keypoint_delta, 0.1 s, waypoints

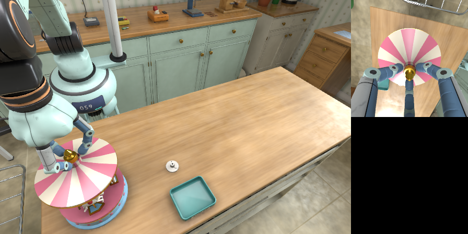R -209 335 212, 0 100 0, -14 0 99, 31, tips 0 -24 146, 21 12 147, -20 11 146. Base. Camera 548, 2 71 70, 100 -3 0

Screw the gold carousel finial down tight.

R501500500497499508501499490t500504501i495498500m504498501 B500500500
